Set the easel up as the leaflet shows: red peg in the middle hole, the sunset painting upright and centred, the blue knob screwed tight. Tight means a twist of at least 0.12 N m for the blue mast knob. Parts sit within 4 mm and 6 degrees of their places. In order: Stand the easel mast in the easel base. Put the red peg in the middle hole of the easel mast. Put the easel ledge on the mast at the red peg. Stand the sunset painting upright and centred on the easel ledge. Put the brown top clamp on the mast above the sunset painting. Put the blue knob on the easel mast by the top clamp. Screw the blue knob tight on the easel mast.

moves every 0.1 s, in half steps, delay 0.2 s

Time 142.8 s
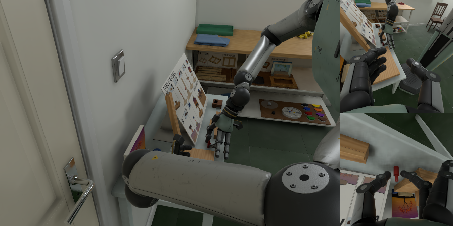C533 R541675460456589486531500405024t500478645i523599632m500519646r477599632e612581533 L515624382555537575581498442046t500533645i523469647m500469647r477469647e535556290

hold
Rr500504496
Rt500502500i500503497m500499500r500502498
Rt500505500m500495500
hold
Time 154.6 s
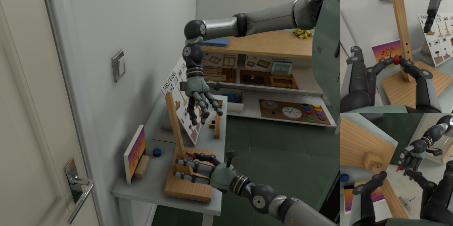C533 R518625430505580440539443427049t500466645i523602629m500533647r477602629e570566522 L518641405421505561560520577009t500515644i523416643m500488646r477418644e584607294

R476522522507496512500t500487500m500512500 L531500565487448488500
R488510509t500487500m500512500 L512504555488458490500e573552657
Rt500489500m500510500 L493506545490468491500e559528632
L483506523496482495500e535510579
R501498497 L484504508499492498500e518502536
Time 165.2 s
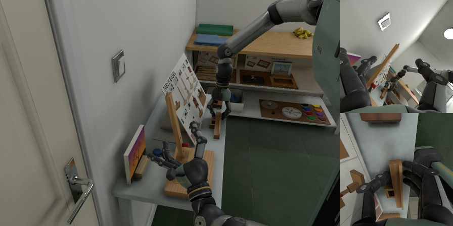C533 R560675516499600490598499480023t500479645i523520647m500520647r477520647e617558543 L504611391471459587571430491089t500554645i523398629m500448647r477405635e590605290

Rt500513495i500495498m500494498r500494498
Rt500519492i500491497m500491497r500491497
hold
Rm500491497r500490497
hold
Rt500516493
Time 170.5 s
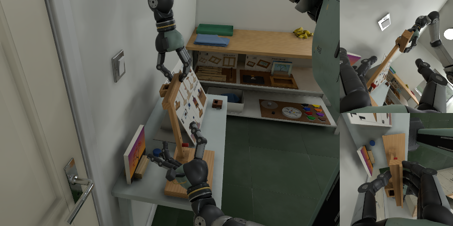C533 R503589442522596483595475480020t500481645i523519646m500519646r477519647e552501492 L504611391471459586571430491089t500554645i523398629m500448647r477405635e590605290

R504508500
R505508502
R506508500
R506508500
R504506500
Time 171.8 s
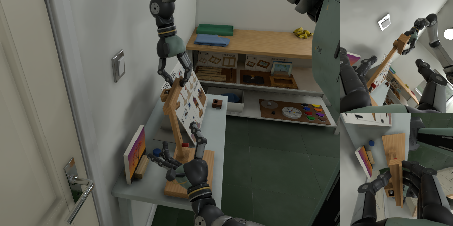C533 R504593442522596483595475481020t500481645i523519646m500519646r477519646e551502493 L504611391471459586571430491089t500554645i523398629m500448647r477405635e590605290

hold
hold
R504508500
R508522499
R513542500
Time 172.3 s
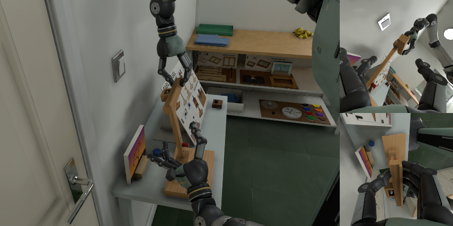C533 R504593442522596483595475481020t500481645i523519646m500519646r477519646e551503494 L504611391471459586571430491089t500554645i523398629m500448647r477405635e590605290

R515558499t500515494i500491497m500491497
R517568500
R516570498
R518572498
R518572498
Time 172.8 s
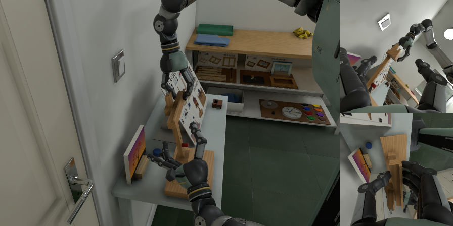C533 R507609442522596483595475481020t500481645i523519646m500519646r477519646e549512497 L504611391471459587571430491089t500554645i523398629m500448647r477405635e590605290

R517570500
R516570498
R516570498e491540499
R516566498e492536495
R512550498e493528492
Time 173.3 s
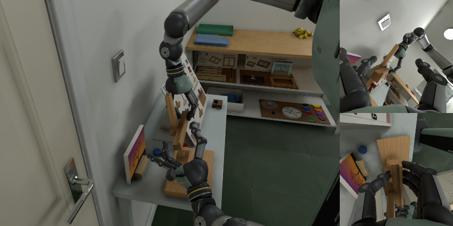C533 R512631441522596483595475481020t500481645i523519646m500519646r477519646e546524498 L504611391471459587571430491089t500554645i523398629m500448647r477405635e590605290

R510534498
R506516500
R504510500
hold
hold
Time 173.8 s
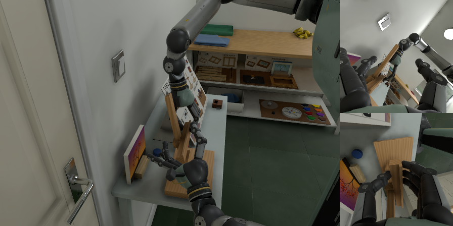C533 R514638440522596483595475481020t500481645i523519646m500519646r477519646e546529497 L504611391471459586571430491089t500554645i523398629m500448647r477405635e590605290

hold
R501498502500502500500t500508498i500496499m500495499r500495499
Rt500501500i500499500m500499500r500499500
Rt500499500i500501500m500501500r500501500
hold
Rt500499500i500501500m500501500
Ri500501500m500501500r500501500
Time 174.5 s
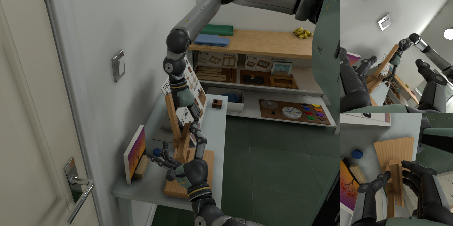C533 R513638441522596482595475480024t500479645i523520647m500521647r477521647e546529497 L504611391471459587571430491089t500554645i523398629m500448647r477405635e590605290

R504500499500498500500t500495500i500505500m500505500r500504500
Rt500489500i500508500m500509500r500509500
R503498501t500491500m500507500
Rm500504500r500504500
hold
Lt500501500i500501501m500498500r500497497
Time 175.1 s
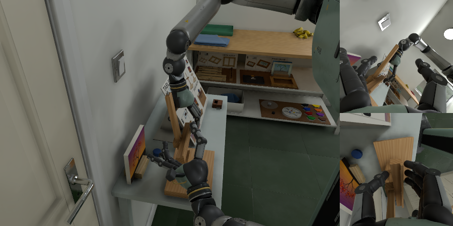C533 R513638440522596483595475481040t500470645i523528647m500529647r477529647e546529497 L503611391471459586571430491089t500554645i523398629m500448647r477405635e590605290

Lt500507501i500508506m500493500r500503501
Lt500512502i500518513m500490501r500507505
Lt500519500i500525515m500483500r500513508
Lt500514499i500522512m500488500r500516507
Lt500508499m500491499
Lt500505499i500506503m500495499
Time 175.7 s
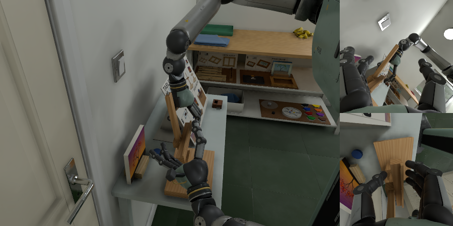C533 R513638440522596483595475481041t500469645i523528647m500529647r477529647e546529497 L504611391471459586571430491117t500568647i523417642m500433648r477417644e590605290

hold
hold
R501490502 L499500503495504504500t500498500i500503500m500502500r500503500
R500476504498502501500 L494502507490512508500t500496501i500503501m500502501r500503501e465492498
R502454510496506501500 L486504507481522511500t500499500i500501500m500501500r500502500e437482498
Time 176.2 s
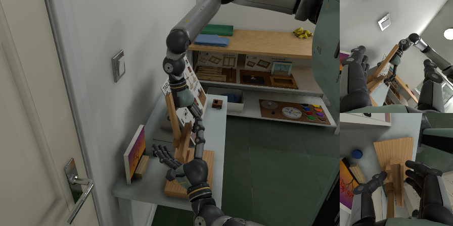C533 R513638440522596483595475481041t500469645i523528647m500529647r477529647e546528497 L503612391472460587571431491126t500575645i523427647m500427647r477427646e589605290

R510442515491510505500t500499500i500501500m500501500r500501500 L481506511472528517500t500498500i500503500m500503500r500503500e411468495
R533448520481522513500t500496500i500505500m500505500r500504500 L477506513465532521500t500495499i500506500m500507500r500507500e388450492
R559460521473532519500t500499500i500501500m500501500r500501500 L477506513463536522500t500491499i500509499m500510499r500509499
R568464522468536523500t500496500i500504500m500504500r500503500 L478504515463536522500t500490499i500510499m500510499r500510499
R563466521465536526500t500499500i500501500m500501500r500501500 L476504515461534523500t500491499i500510499m500510499r500511499e379430525
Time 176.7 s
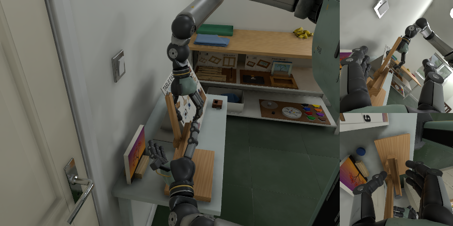C533 R517626443512595471593479471045t500468645i523530647m500531647r477531647e560525517 L499614393498478598578439488119t500570646i523433647m500433647r477434647e565595289

R552464519463532526500t500496500i500504500m500504500r500504500 L478504515461534523500t500493500i500510500m500510500r500511500
R540462522462528529500t500499500i500501500m500501500r500501500 L478506517461534523500t500493500i500511500m500511500r500511500
R518460525459520532500t500496500i500504500m500504500r500504500 L481508518460532523500t500493500i500511500m500512500r500511501
R498462530457512535500t500499500i500501500m500501500r500501500 L484506521458530524500t500493499i500512500m500512500r500512500
R475460535457504535500t500496500i500504500m500504500r500504500 L487506524457528527500t500492499i500512500m500512500r500512500
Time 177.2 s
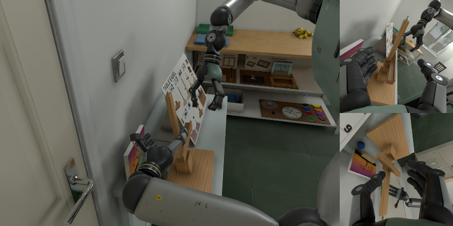C533 R530616448476579443585489449050t500465645i523533647m500533647r477533647e600535543 L493617398530515594585451481091t500558645i523448647m500449646r477450646e537575298

R453460539457494535500t500493500i500507500m500506500r500507500 L493510526457524529500t500491500i500512500m500512500r500512500
R435462537459486532500t500490500i500510500m500510500r500510500 L495512527457520529500t500491500i500512500m500512500r500512500
R428468535462482529500t500488500i500511500m500511500r500511500e464512494 L496514529456518531500t500490500i500512500m500511500r500511500
R443476523472484521500t500487500i500512500m500512500r500512500 L489514528456516531500t500490500i500505500m500505500r500505500
R464484513481490513500t500489500i500510500m500510500r500510500 L482514526455512529500t500490500i500505500m500505500r500504500
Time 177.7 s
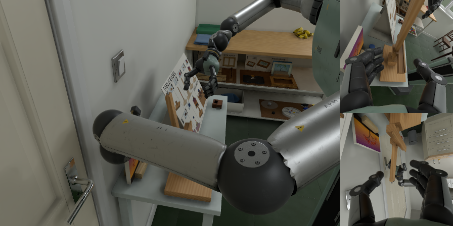C533 R518605457460541418589496455066t500458645i523542647m500541647r477541647e610541545 L491621404540557572591465477063t500547645i523465647m500466646r477467647e523559312

R487490505 L471512526454510532500t500489500i500503500e462436582
R500496500497500503500 L461512523454508532500i500501500m500501500r500501500e465432596
L448510521454506532500t500494499i500504499m500504499r500505499e472434615
L444514521455504529500t500499500i500501500m500501500r500501500e485440627
L437514519455504529500t500497500
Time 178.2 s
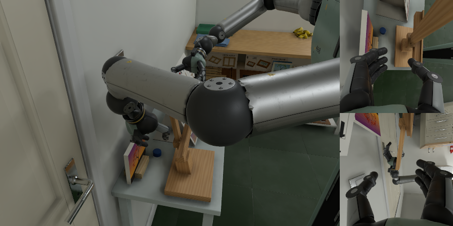C533 R511602460462527412592499460089t500446645i523553647m500553647r477553647e606543544 L480627411522592533596485479043t500533645i523472646m500472646r477472646e514543334

L440514516459502528500t500497500i500501500m500501500r500501500
L457510511470502522500t500490498i500504499m500504499r500504499
L477506506480502514500t500498500i500499500m500499500r500499500
L492502501490500508500i500499500
Lt500502501i500498501
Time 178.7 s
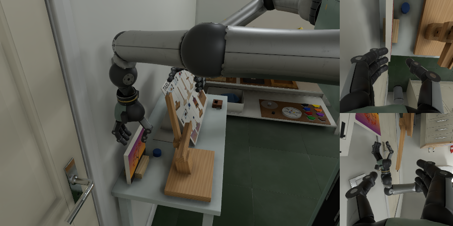C533 R511603460462527412592499460089t500446645i523553647m500553647r477553647e606543544 L466630415502600503598498479035t500528644i523475646m500475646r477475646e516537364

hold
R501498497
hold
hold
hold
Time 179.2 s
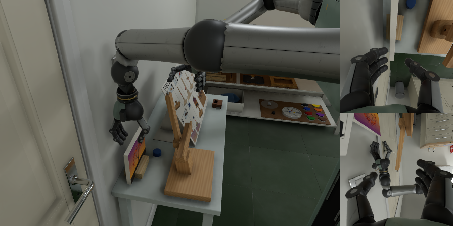C533 R511602460462528412592499460089t500446645i523553647m500553647r477553647e606543544 L465630415500600500598500479039t500529645i523473647m500473646r477473646e517537365

R500498496 L506498498
hold
hold
hold
L500504496
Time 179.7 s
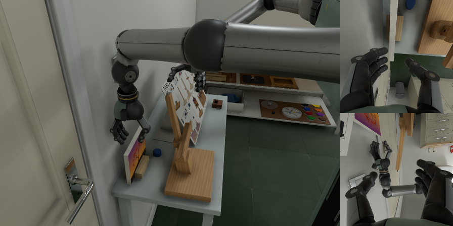C533 R511602460462528412592499460089t500446645i523553647m500553647r477553647e606543544 L466631415500600500598500479039t500529645i523473647m500473646r477473646e517537365

L499512496t500498500i500502500m500501500r500501500
L494526496i500501500r500500501
L490536495t500495499i500503499m500502500r500502500
L490544495500502500500t500499500i500502500m500501500r500501500
L492540496499502503500i500501500m500499500
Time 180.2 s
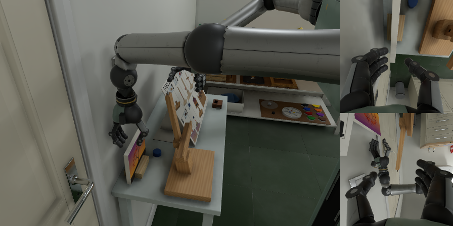C533 R511602460462528412592499460089t500446645i523553647m500553647r477553647e606543544 L463637415501600500598500479035t500527645i523474646m500474646r477474647e518541369

L501534497t500494499i500503500m500503500r500504500
L503530497t500499500i500501500m500501500r500501500
L504520494t500499500
L504510494t500494498i500504499m500503499r500503499
L505504496t500501500i500501500m500501500r500501500
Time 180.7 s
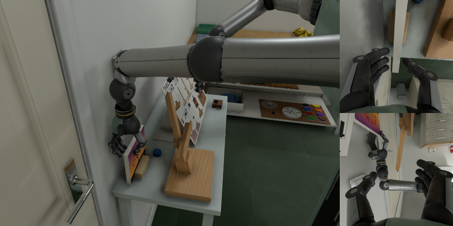C533 R511602460462528412592499460089t500446645i523553647m500553647r477553647e606543544 L462645415500600500598500478031t500525644i523476646m500475646r477475646e520548374

Li500500501
Li500498501m500500501
Lt500502501i500499500
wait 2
L504496494
L505496492
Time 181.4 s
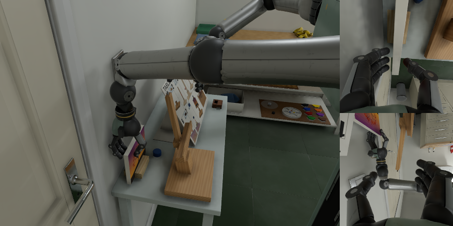C533 R511602460462528412592499460089t500446645i523553647m500553647r477553647e606543544 L462646415500600500598500478031t500525645i523477647m500476647r477476646e520549375

hold
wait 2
Lt500499500i500501500m500502500r500501500
Lt500495500i500505500m500505500r500505500
Lt500492500i500508500m500509500r500508500
Lt500489500i500511500m500511500r500511500
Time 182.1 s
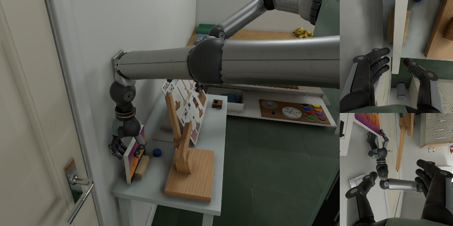C533 R511602460462528412592499460089t500446645i523553647m500553647r477553647e606543544 L462646415499600500598500478029t500525645i523478646m500478647r477478646e520548373

Lt500498500i500501500m500501500r500501500
Lt500491497i500505498m500505498r500504498
Lt500501500i500502500m500501500r500502500
Li500504500m500501500r500504500
Lt500498500i500500501m500501500r500499500
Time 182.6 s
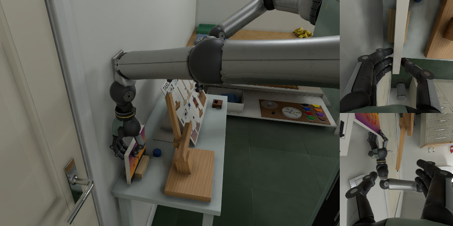C533 R511602460462528412592499460089t500446645i523553647m500553647r477553647e606543544 L462646415500600500598500478014t500516644i523485646m500485646r477485646e520548373

Lt500488496i500503499m500505498r500502499
Lt500480491i500507496m500509496r500506497
Lt500479490i500510495m500511495r500509496
Li500512495m500512495r500511496
L505496496m500512496
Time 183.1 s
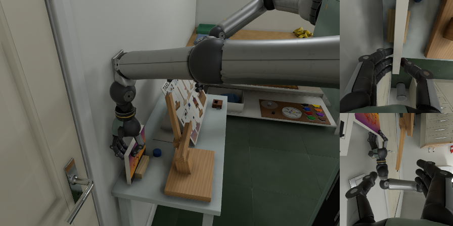C533 R511602460462528412592499460089t500446645i523553647m500553647r477553647e606543544 L462646415499600500598500478011t500514644i523486646m500486646r477486646e520548373

L505488496
L505478496i500511496
L505460496
L506444493
L506428493502500499500
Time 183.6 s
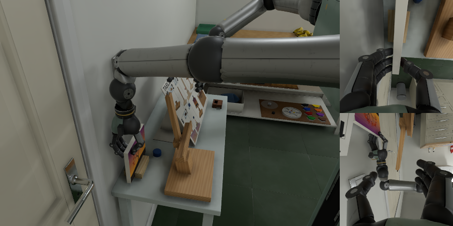C533 R510602460462528412592499460089t500446645i523553647m500553647r477553647e606543544 L462642415499600499598500478010t500514644i523486646m500486646r477486646e519545372

L508418486502502499500e489440470
L511422455502506499500e484430433
L518436421500512500500e485436401
L520446403503516501500e492438392
L523452400502516499500e503446392
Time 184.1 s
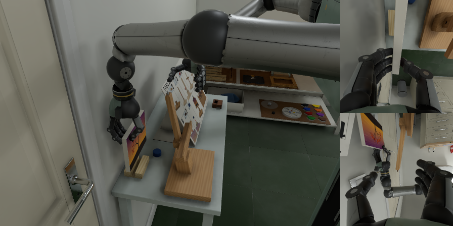C533 R511602460462527412592499460089t500446645i523553647m500553647r477553647e606543544 L464621404498600500596501472010t500514644i523486646m500486646r477486646e515529354

R503498497 L528454402502516499500e509458398
L535452410502518499500e517464402
L551448426503518497500e526452414
L569444445502518495500e531446427
L583446471502516493500e527458447
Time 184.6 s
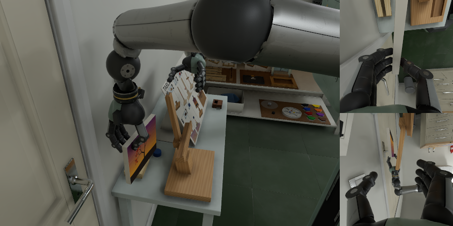C533 R511602460462528412592499460089t500446645i523553647m500553647r477553647e606543544 L474608380499600502590502457010t500514644i523486646m500486646r477486646e519515325

L592450500503512490500e524460472
L593456527501506487500e515458501
L588464547499498485500e503468526
L574476568494488485500e491480557
L560486587490476485500e485480593
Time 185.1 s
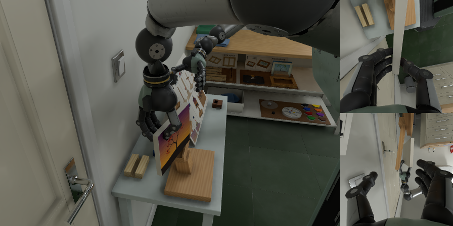C533 R511602460462528412592499460089t500446645i523553647m500553647r477553647e606543544 L496598383507600503587495451010t500514644i523486646m500486646r477486646e524504318

L540496596487466483500e483490615
L523504598486464484500e481508622
L499514573490472489500
L482518545495484493500
L478516515499492498500
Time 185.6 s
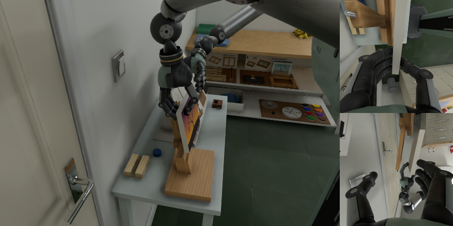C533 R511602460462527412592499460089t500446645i523553647m500553647r477553647e606543544 L504598408521598495595478479010t500514644i523486646m500486646r477486646e521503345

L485508501
L495504498
hold
L502498499
hold
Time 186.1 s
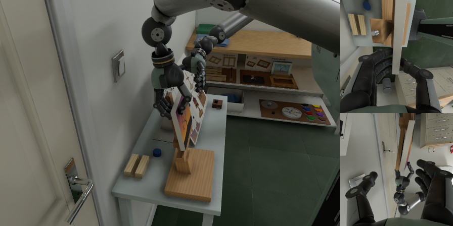C533 R511602460462528412592499460089t500446645i523553647m500553647r477553647e606543544 L501600409522598495596478481010t500514644i523486646m500486646r477486646e520505349

hold
hold
L500498496
Lt500482492i500512495m500511496
L501500497
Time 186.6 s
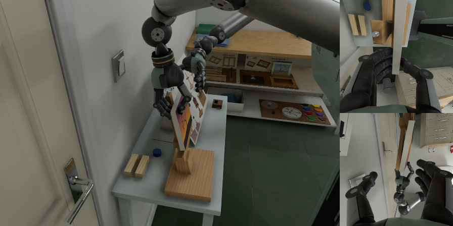C533 R511602460462528412592499460089t500446645i523553647m500553647r477553647e606543544 L501600409521598495596478481010t500514644i523486646m500486646r477486646e520505349

hold
hold
hold
L499500498
L497502499503500501500
L495508498505500502500
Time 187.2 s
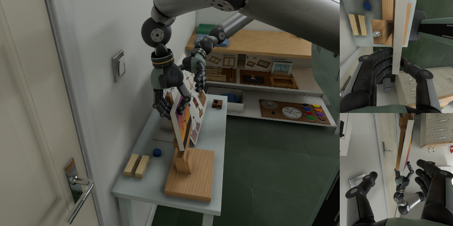C533 R511602460462528412592499460089t500446645i523553647m500553647r477553647e606543544 L500601409521598495596478481010t500514644i523486646m500486646r477486646e520506350

L492512496508500504500
L494514496
L499514496
L504512499503500501500
L506510498
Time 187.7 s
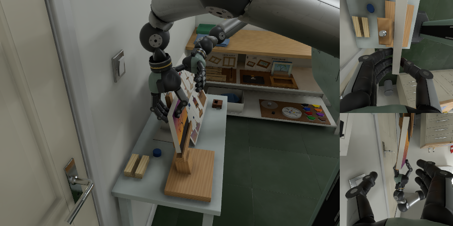C533 R511602460462528412592499460089t500446645i523553647m500553647r477553647e606543544 L499604409520598498596480480010t500514644i523486646m500486646r477486646e519508347

L505506496
L503502497
hold
hold
hold
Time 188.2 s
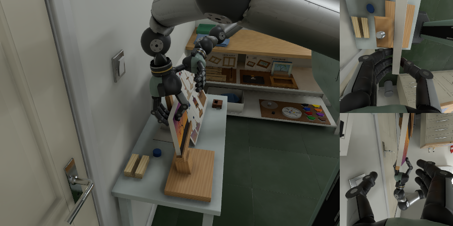C533 R511602460462528412592499460089t500446645i523553647m500553647r477553647e606543544 L499606410519598499596481480010t500514644i523486646m500486646r477486646e518509346

hold
L504498499
hold
hold
hold
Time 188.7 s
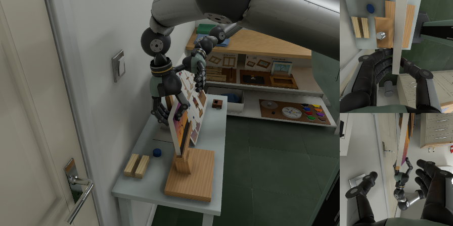C533 R511602460462528412592499460089t500446645i523553647m500553647r477553647e606543544 L499606410519598499596481480010t500514644i523486646m500486646r477486646e518509347

hold
hold
hold
L501496497499500498500
L503496497497500499500
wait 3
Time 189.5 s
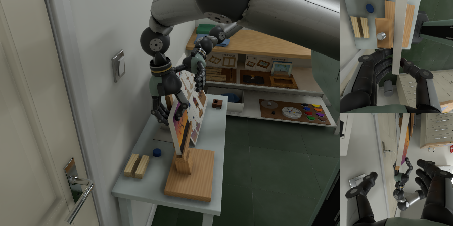C533 R511602460462528412592499460089t500446645i523553647m500553647r477553647e606543544 L499606410520598498596480480010t500514644i523486646m500486646r477486646e518509348

L501500497502502499500t500484493m500509497r500508497
L501500497t500493497i500505498m500504499r500504499
L503500497500500500500t500501500i500499500m500499500r500500501
Lr500499500
Li500499500m500499500
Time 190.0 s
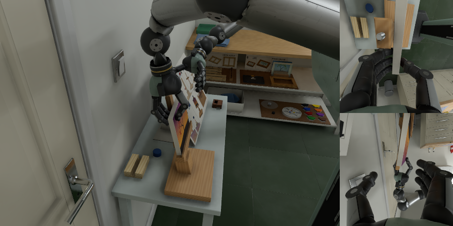C533 R511602460462528412592499460089t500446645i523553647m500553647r477553647e606543544 L499606410520598498596480479012t500515644i523485646m500486647r477486646e518509348

Lt500501500i500499500m500499500r500499499
Lt500502500i500498500m500498500r500498500
Lt500506500i500494500m500493500r500494500
Lt500510500i500492500m500492500r500491500
R505500502504500499500 L501494497t500508500m500493500r500492500
R513506512509500497500 L499486498r500496501
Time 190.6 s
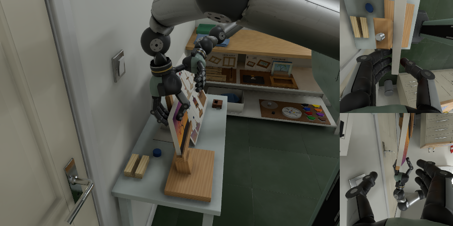C533 R511602460462528412592499460089t500446645i523553647m500553647r477553647e606543544 L499606410520598498596480479023t500521644i523480646m500480647r477480646e518509348

R527514528519498493500t500503500i500497500m500498500r500498500 L497470497t500502501
R543528548530498489500i500499500m500500499r500501500 L494452496e512470504
R553536563539496485500t500508500i500497500m500497500r500498500 L499446479509502497500t500504501i500496500m500496500r500497500
R561538571542496482500t500502500m500499500 L512456445526504490500t500505500i500494500m500495500r500495500
R563540573545494483500t500502499i500495500m500495500r500497499 L520470416541506485500t500503500i500497500m500498500r500497500
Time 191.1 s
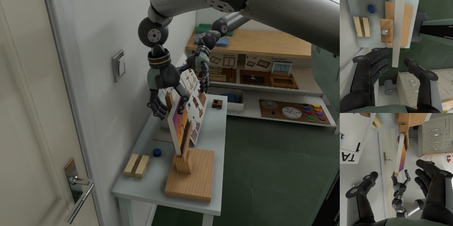C533 R519609471467548419592500462085t500449645i523551647m500552647r477552647e614539545 L498598409521598500596480478033t500526645i523475647m500475647r477476647e520504345

R565538568545492483500t500501500i500495500m500495500r500496500 L524482404548504480500t500505500i500496500m500496500r500495500
R569532571542490487500i500495500r500496500 L523492413549502476500t500502500i500499500m500498500r500498500e531546354
R573526571536486489500t500502500i500496500m500496500r500495500 L517498436543496473500t500505500i500496500m500495500r500495500
R578524580534484489500 L512502457539490468500t500502500i500498500m500498500r500498500
R577522582531482493500t500503500r500497500 L505506473538486465500t500505500i500495500m500495500r500495500
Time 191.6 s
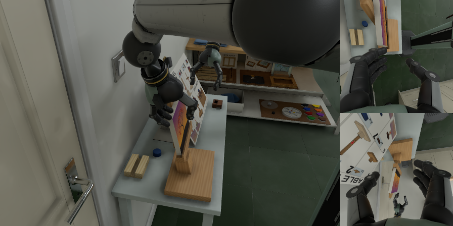C533 R538619491480579441595501470077t500451645i523545647m500546647r477547647e624537546 L503593388538584538591473467044t500531645i523470647m500470647r477470647e526513305

R569524583530484493500t500501500i500499500r500499500 L500510483536482463500t500502500i500498500m500498500r500498500
R554530582529490491500t500506500i500496500m500496500r500497500 L495512491532480465500t500505500i500495500m500495500r500495500
R545540586531496491500t500501500i500500499m500499500r500499500 L493516494529478464500t500502500i500498500m500498500r500498500
R535546589533502490500t500501500i500499500m500499500r500499500 L495516498529476464500t500505500i500495500m500495500r500495500
R530550591533504490500i500502500m500501500 L497518499532474465500t500502500i500498500m500498500r500498500
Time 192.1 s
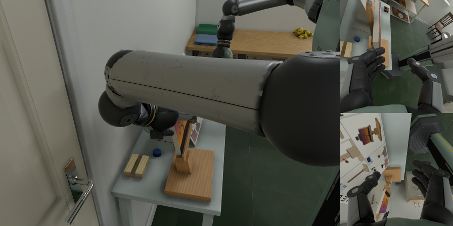C533 R555627514492593463598501481070t500455645i523542647m500543647r477544647e632538546 L503595385552552567584454471053t500536645i523465647m500465647r477465647e530531293

R522552590533506490500 L499520498531472469500t500505500i500495500m500495500r500495500
R520556589533508490500 L502522495533470473500t500508500i500493500m500493500r500493500
R519560585531508493500 L504524492532468477500t500511500i500490500m500490500r500490500
R515560569526506495500 L505522492529470481500t500502500i500499500m500499500r500499500
R510560543516504496500 L505520492526472484500t500502500i500499500m500499500r500499500
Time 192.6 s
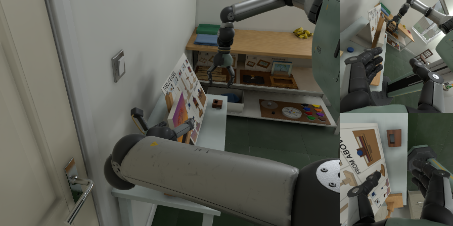C533 R561642539499600491597498475071t500455645i523544647m500543647r477544647e629539546 L502600385541515590575439476068t500543645i523458647m500458647r477458647e541555282

R506560521510504498500 L506518493523474487500t500503500i500497500m500497500r500497500
R502556512506502500500 L504516494522474490500t500508500i500492500m500492500r500492500
R502542506 L508518493522474490500t500510500i500490500m500490500r500491500
R503530501 L510522492523472492500
R501520497 L510522492523470492500e578584510
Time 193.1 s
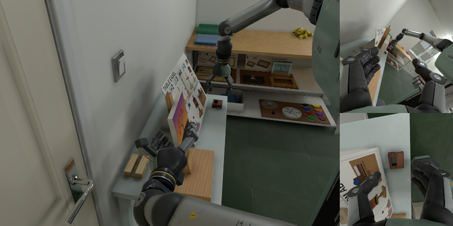C533 R563658547502600500596498473071t500455645i523544647m500543647r477544647e622541546 L502605384518491598573434480082t500550645i523451647m500451647r477451647e558574277

L511524490526468490500e590588518
L511526490528466490500e595584527
R502498499 L511526490528462490500e598580534
L509524490526464490500e592572543
L510520492523474492500e571556542
